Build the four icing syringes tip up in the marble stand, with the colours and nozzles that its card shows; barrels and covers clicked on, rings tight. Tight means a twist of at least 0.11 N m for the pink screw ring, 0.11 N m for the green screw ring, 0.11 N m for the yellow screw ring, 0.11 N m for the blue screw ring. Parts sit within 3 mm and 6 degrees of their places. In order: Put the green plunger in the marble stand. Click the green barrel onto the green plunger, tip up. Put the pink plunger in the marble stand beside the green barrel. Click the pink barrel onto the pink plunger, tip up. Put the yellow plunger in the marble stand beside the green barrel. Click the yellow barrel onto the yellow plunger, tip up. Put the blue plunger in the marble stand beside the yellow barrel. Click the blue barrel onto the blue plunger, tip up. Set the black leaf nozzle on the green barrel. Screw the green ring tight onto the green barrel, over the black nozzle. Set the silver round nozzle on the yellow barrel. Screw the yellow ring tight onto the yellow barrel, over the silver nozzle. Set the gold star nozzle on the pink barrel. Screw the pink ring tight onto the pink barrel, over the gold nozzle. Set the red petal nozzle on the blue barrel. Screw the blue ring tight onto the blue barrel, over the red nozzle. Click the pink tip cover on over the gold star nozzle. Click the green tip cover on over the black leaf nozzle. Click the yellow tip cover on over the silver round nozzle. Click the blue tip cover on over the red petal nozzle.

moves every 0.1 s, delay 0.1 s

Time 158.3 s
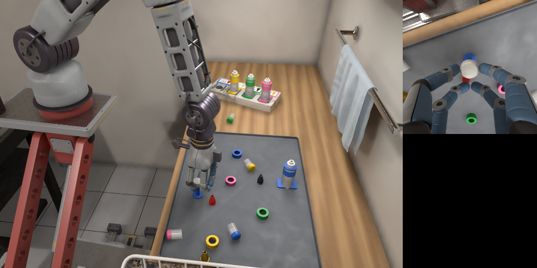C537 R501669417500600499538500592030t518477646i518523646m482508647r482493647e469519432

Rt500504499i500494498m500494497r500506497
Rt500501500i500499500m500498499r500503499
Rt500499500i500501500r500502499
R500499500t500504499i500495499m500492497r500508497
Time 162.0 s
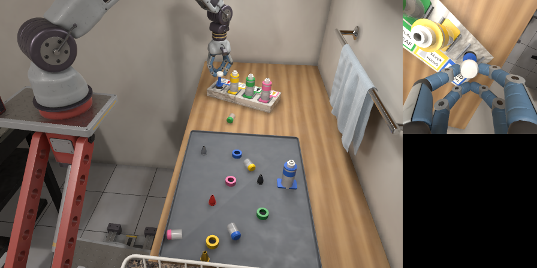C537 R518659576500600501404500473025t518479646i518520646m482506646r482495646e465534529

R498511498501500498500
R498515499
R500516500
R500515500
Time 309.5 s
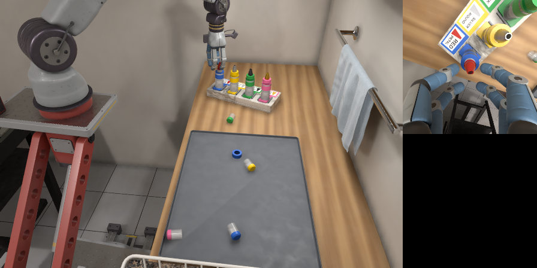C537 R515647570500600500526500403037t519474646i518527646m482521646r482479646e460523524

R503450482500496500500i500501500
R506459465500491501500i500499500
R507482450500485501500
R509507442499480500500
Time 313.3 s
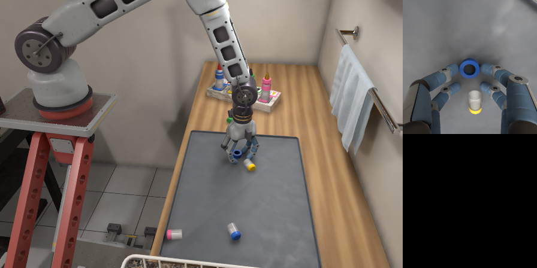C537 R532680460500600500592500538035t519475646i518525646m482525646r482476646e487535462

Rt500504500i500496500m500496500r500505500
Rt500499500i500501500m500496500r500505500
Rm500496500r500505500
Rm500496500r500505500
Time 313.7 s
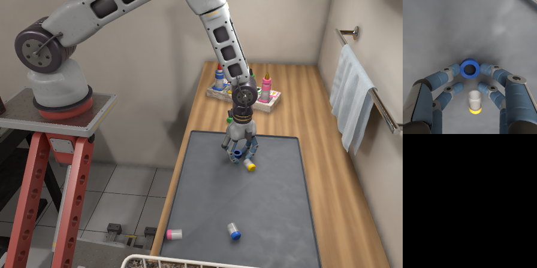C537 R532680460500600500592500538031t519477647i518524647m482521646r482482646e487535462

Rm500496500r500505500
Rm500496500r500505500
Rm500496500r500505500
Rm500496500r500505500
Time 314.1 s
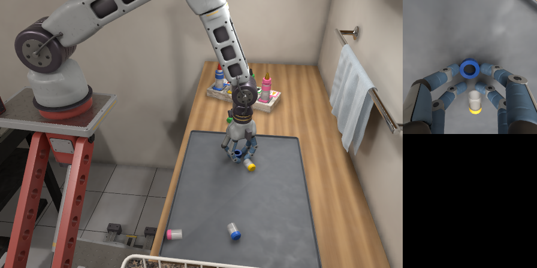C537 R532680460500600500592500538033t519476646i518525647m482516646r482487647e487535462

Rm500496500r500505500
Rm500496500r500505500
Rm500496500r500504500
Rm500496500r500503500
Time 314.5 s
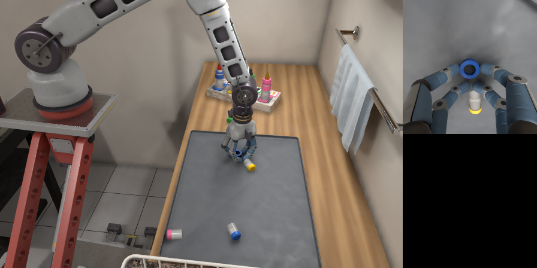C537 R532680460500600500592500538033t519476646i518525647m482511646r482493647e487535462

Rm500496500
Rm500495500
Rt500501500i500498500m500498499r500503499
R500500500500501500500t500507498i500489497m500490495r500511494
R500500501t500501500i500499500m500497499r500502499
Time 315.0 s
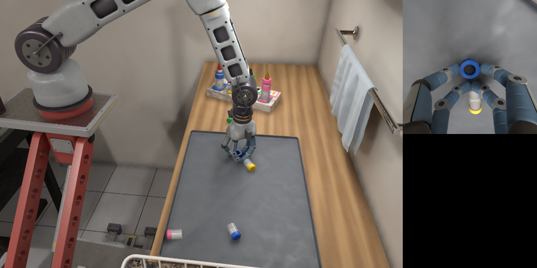C537 R532680460500600500592500538032t519476646i518524647m482508647r482495647e487535462

R500496504500499500500t500502499i500497499m500495498r500505498
R499490510500495500500t500508497i500488496m500487494r500514493
R497482525500486500500t500515495i500479492m500479489r500522488
R496478539500476500500t500515495i500478492m500477488r500524487
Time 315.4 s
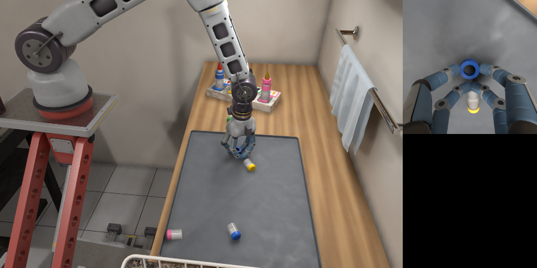C537 R531677463500600500591500542028t519478646i518522646m482507646r482496646e486533464

R494477549500467500500r500523487
R494478550500463500500
R494479549500461500500t500515495
R495481547500461500500
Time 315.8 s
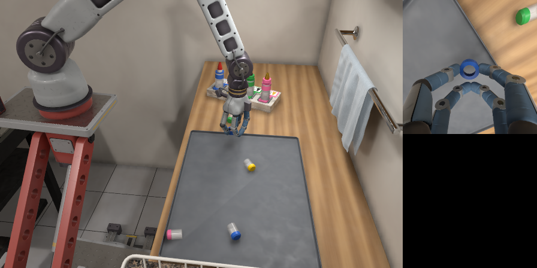C537 R529668483501600499561500579026t519478646i518521646m482507646r482497646e482525476

R495482545500461500500
R495483543500461501500
R495483541501461501500
R496484540501461500500
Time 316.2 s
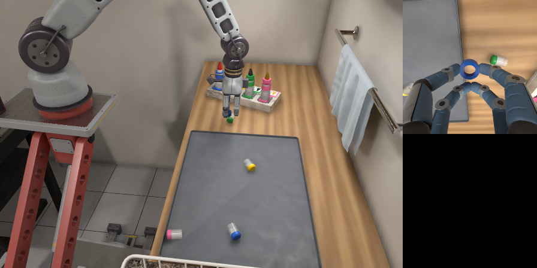C537 R527660501500600499509501600026t519479646i518521646m482507646r482497646e476520487

R495484540500461500500
R495484540500460500500
R495484540500460500500
R496484539501461500500
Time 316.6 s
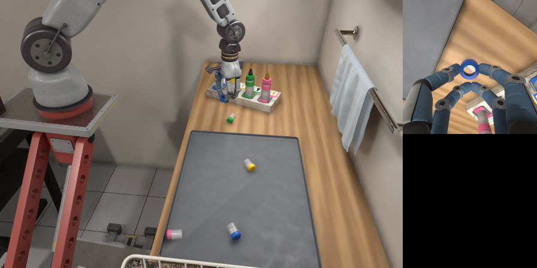C537 R524654518500600500453500588026t519479646i518521646m482507646r482497646e471517496

R495484540501461501500
R496484540500461500500
R495484542500461500500
R495483543500461500500
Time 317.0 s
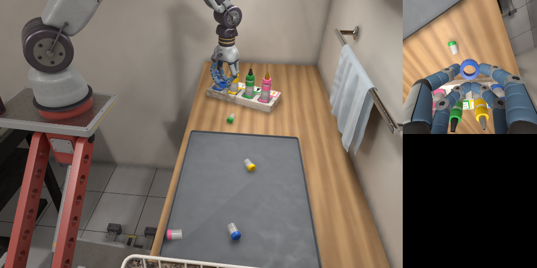C537 R523647534500600500413500549026t519479646i518521646m482507646r482497646e466516504

R495482544501461500500
R494482546501461500500
R494481550500461500500
R494483553500461500500
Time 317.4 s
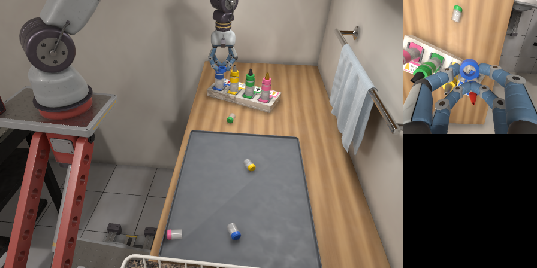C537 R520639553500600500400500495026t519479646i518521646m482507646r482497646e462515512

R494491552500467500500
R494500546501475500500
R496508530501486500500
R499511513
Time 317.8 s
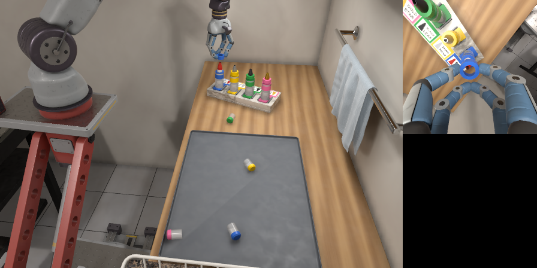C537 R517637574500600500412500453026t519479646i518521646m482507646r482497646e459520522

R500508503
hold
hold
R500500499
R500501499
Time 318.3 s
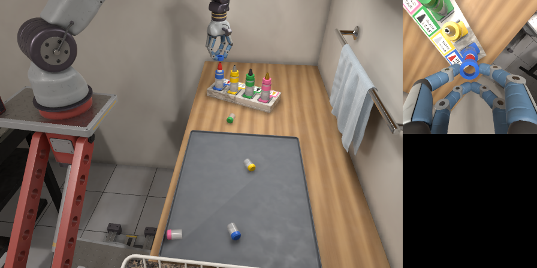C537 R517639575500600500412500452026t519479646i518521646m482507646r482497646e459523525

R500505498500500499500
R500510498
R500514498500500499500
R500517499
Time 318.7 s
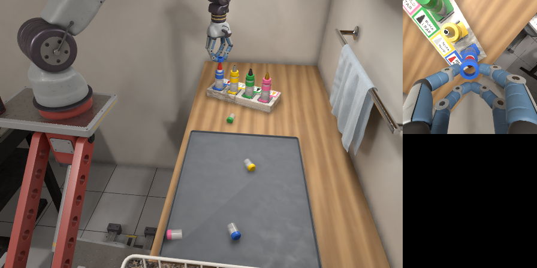C537 R517641575501600500412501452026t519479646i518521646m482507646r482497646e460523525

R499518499
R500517500
R500514500
R501512501500503500500
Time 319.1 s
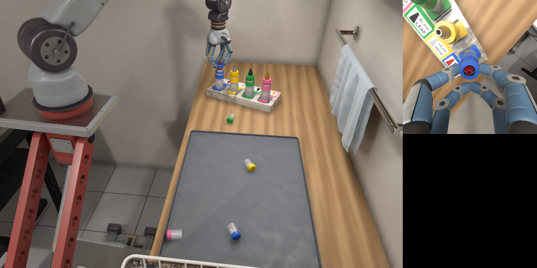C537 R517648574501600500412501452026t519479646i518521646m482507646r482497646e461526526

R503507501500520500500
R505502502500538500500
R507501501500551500500
R508501500500557500500
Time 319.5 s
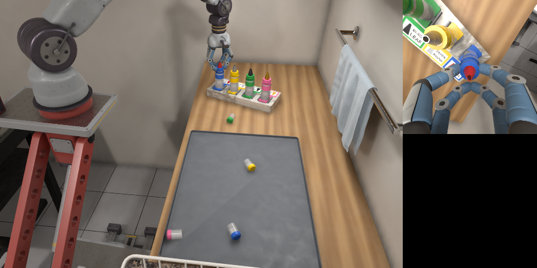C537 R518651575501600500403501477026t519479646i518521646m482507646r482497646e463529527

R508501498500560500500
R508501496500561500500
R507501495500561500500
R506501493500560500500
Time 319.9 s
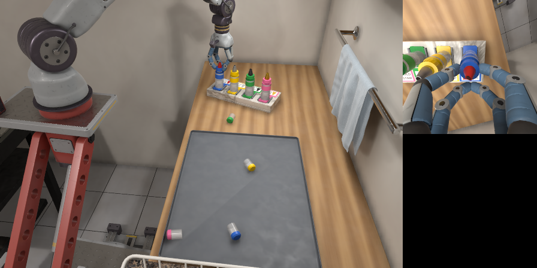C537 R522651574501600499418502558026t519479646i518521646m482507646r482497646e464531527

R504501492500560501500
R503501491500560501500
R501501491500561500500
R499500491500561500500
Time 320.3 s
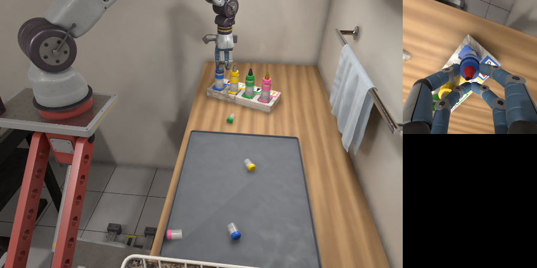C537 R523651571500600499491501600026t519479646i518521646m482507646r482497646e466531526

R497500491500560500500
R496501492500560500500
R494501494500561500500
R493501495500561500500
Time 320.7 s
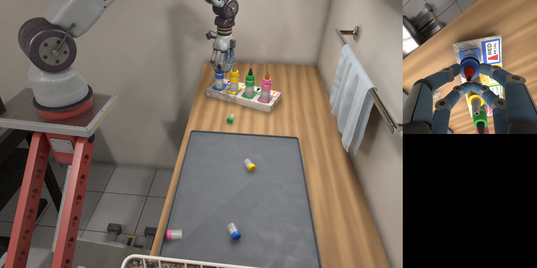C537 R522651568499600499570501571026t519479646i518521646m482507646r482497646e466529524

R492501497499560501500
R492501498499560501500
R492501500500560500500
R492501502500561500500
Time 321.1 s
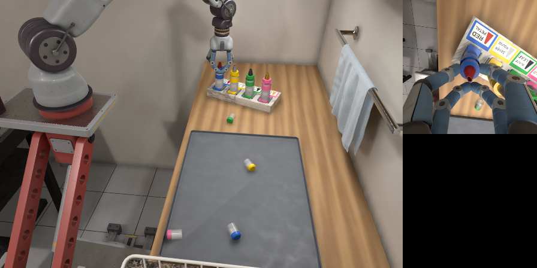C537 R519651567498600500600502493026t519479646i518521646m482507646r482497646e465527523

R492501504500561500500
R493501505499560500500
R495501507499560501500
R496501508500561501500
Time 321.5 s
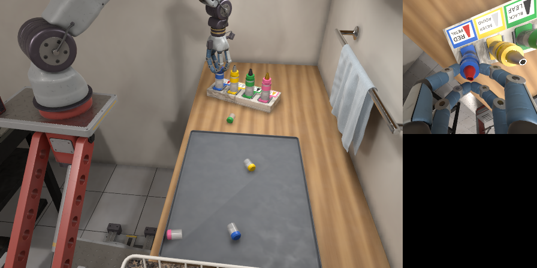C537 R516651569500600501559501419026t519479646i518521646m482507646r482497646e463525524

R498501508500561500500
R500501508500559500500
R502501507500554500500
R503501506500545501500
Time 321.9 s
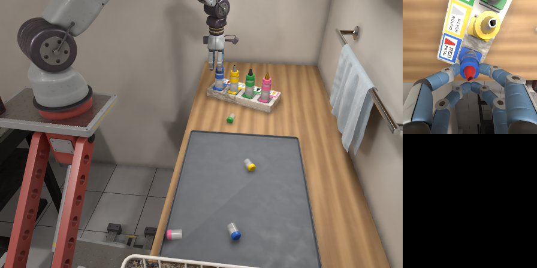C537 R515652572501600502477502403026t519479646i518521646m482507646r482497646e462526525

R502501503500527501500
R501501501500511500500
hold
hold
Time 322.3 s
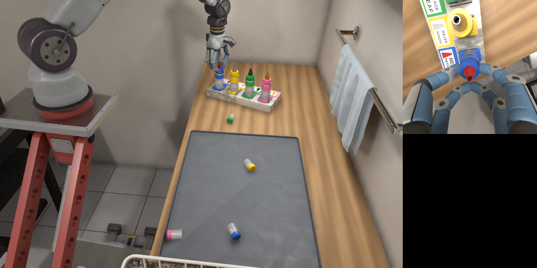C537 R516652573501600501438502421026t519479646i518521646m482507646r482497646e462527526

R500500500t500511496i500484495m500483492r500517491
Rt500504499i500494499m500494498r500506498
Rt500499500i500501500m500501500r500499500
R500500500
hold
R500499500500497500500t500499500i500501500m500500499r500500499
R500499497500480500500t500497500i500503500m500502500r500498500
R501500495500462500500t500493500i500507500m500508500r500492500
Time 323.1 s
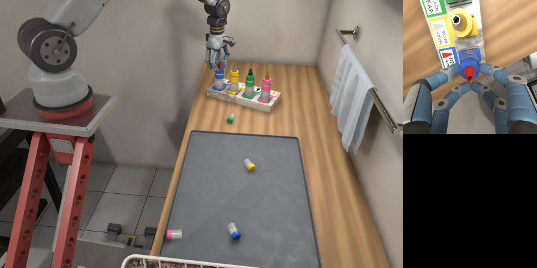C537 R516651573501600501439502421031t519477646i518523646m482509646r482494647e462527526

R502500494500449500500t500493500i500507500m500512500r500488500
R503500494500442500500t500496500i500504500m500514500r500486500
R504500495500440500500t499500500i500501500r500487500
R505500497500439500500t500502500i500498500r500491500
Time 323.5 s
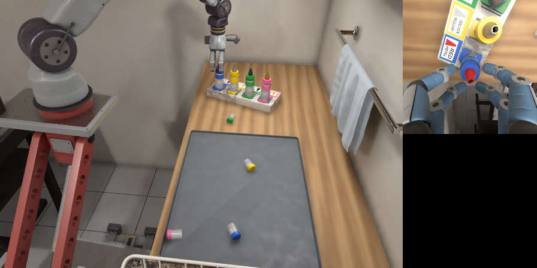C537 R517651571500600501501501400044t519469646i518530646m482519646r482484647e463527525

R504500498500439500500t500503500
R503500498500439500500t500503500i500497500m500501500
R502500498501440500500t500503500i500497500r500499500
R502500499501440500500
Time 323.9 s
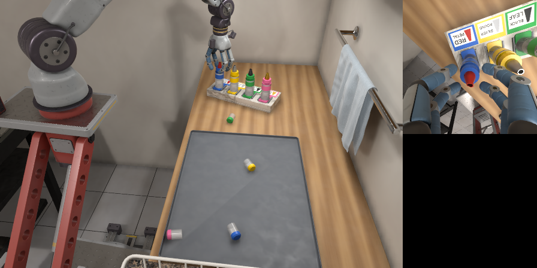C537 R518651570499600501578501437040t518472646i518528646m482525647r482475647e464528524

R503500500500439500500
R503500500500439499500
R503500501500440500500
R503500501500440500500
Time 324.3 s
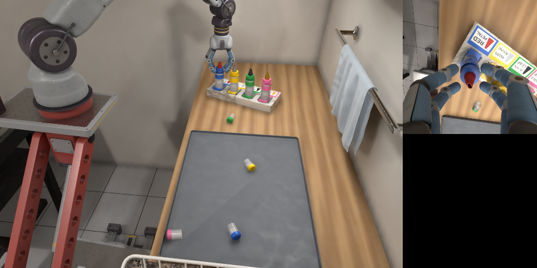C537 R520651570499600500598501519036t518474646i518526646m482525647r482475647e464528525

R502501502500439500500
R501500502501439500500
R501500503500439500500
R501500503500440500500
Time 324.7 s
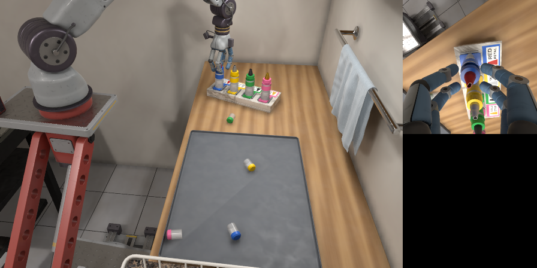C537 R520651570499600499549501587036t518474646i518526646m482525647r482475647e465529525

R500500503500440500500
R500500503501439500500
R499500503501439500500
R498500502500440499500
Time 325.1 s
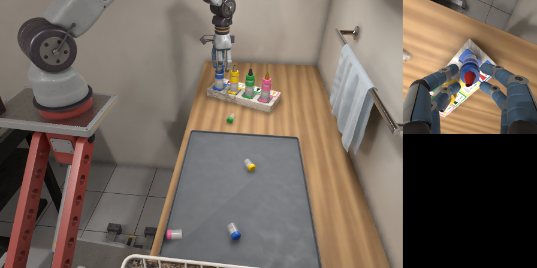C537 R521651571500600499465501594036t518474646i518526646m482525647r482475647e464530526

R498500502500440499500
R498500502500439500500
R498500500500439500500
R497500500500441500500
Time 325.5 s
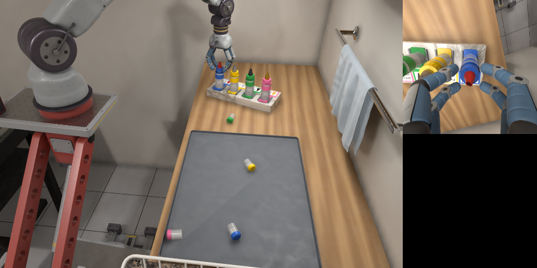C537 R520651572501600499406501534036t518474646i518526646m482525647r482475647e464529526

R497500499500446500500
R498500499500454500500
R499499499501473500500
R500500500500490500500
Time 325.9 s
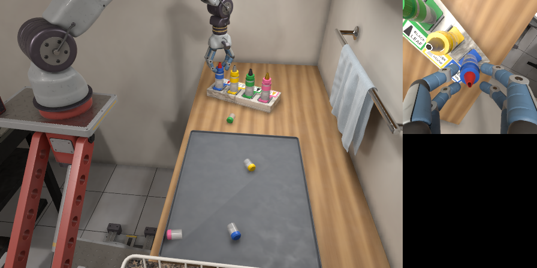C537 R519651572501600500409501458036t518474646i518526646m482525647r482475647e463528526

hold
hold
Rt500501500m500498500r500502500
R500499499t500504500i500496500m500495500r500505500
R500499499500500501500t500504500
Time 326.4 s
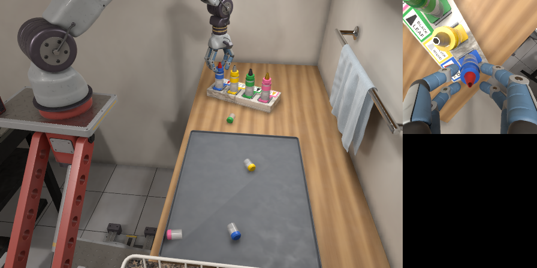C537 R519651572501600500413501450035t518474646i518526646m482525647r482475647e463528526

Rt500504500m500495500r500505500
Rt500504500i500496500m500495500r500505500
Rt500504500m500495500r500505500
Rt500504500i500496500m500495500r500505500
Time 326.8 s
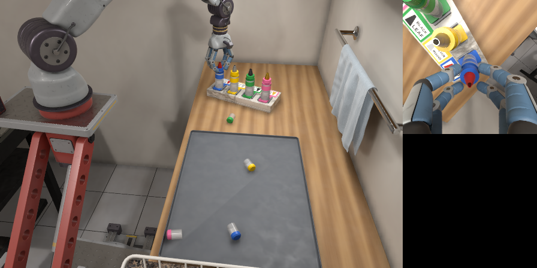C537 R519651572500600500413500450026t518480646i518522646m482519647r482481647e463528526

R500501500t500499500i500496500m500495500r500505500
Rm500495500r500505500
Ri500501500m500495500r500505500
R500501500m500495500r500505500
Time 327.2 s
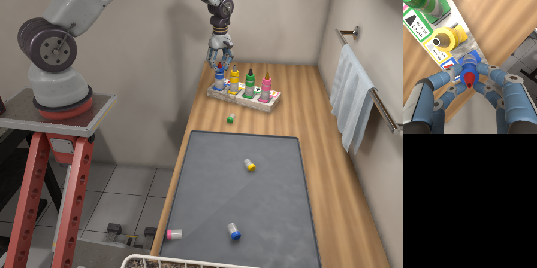C537 R519651572500600500413500450022t518480647i518518646m482513647r482487647e463528526

Rm500495500r500505500
Rm500495500r500505500
Ri500499500m500499499r500501499
Rt500505499i500492498m500493497r500507497
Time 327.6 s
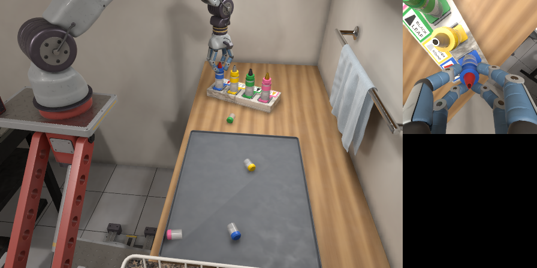C537 R519652572500600500413500450024t518480646i518520646m482508647r482492647e464528526

Rt500510497i500486496m500487494r500513494
Rt500508497i500488496m500489495r500511495
Rt500508497i500488496m500488494r500512494
R500500501500503500500t500508497i500488495m500487493r500513493
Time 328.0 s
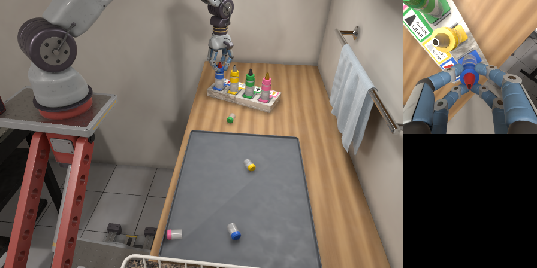C537 R519652572500600500413500450017t519483646i518516646m482506646r482494646e464529526

R501501501500520500500t500509497i500487495r500514493
R501501501500538500500
R502501500500551500500m500486494
R502501500500558500500t500509496i500486494m500484492r500516492
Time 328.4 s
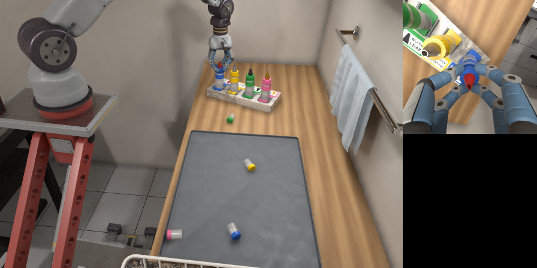C537 R519652572500600500401500484015t519484645i518515645m482506645r482494646e464529526

R502501500499561500500t500511496i500484493m500482491r500518491
R502501499499561501500t500512495i500482492m500480489r500520489
R502501498500560501500m500481490r500520490
R502500498500561500500m500480490
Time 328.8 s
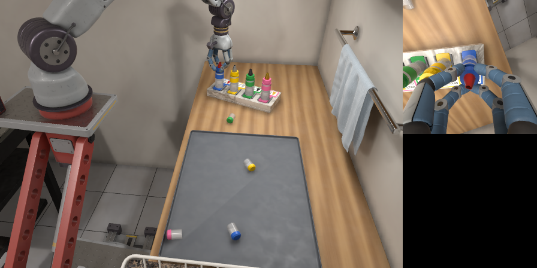C537 R520652572500600499424500565013t519485645i518515645m482505645r482495645e464530526

R501500498500561500500t499511496i500481493
R501500498500561500500
R500500497500561500500
R500501497499561501500
